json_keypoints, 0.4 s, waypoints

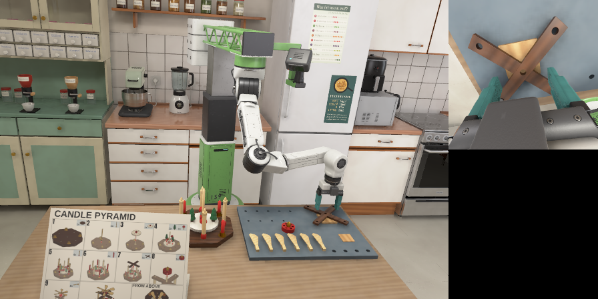R 684 284 71, 0 0 -100, -21 -98 0, 80. Base. Camera 1811 -602 834, -88 30 -36, 30 95 6
{"arm": {"points": [683.5, 284.3, 191.3, 694.2, 332.6, 71.1, 673.2, 234.8, 71.5]}, "base": [0.0, 0.0, 0.000]}

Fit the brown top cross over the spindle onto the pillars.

{"arm": {"points": [682.2, 284.3, 158.2, 693.1, 333.3, 38.2, 672.3, 235.4, 38.1]}, "base": [0.2, 0.0, 0.000]}
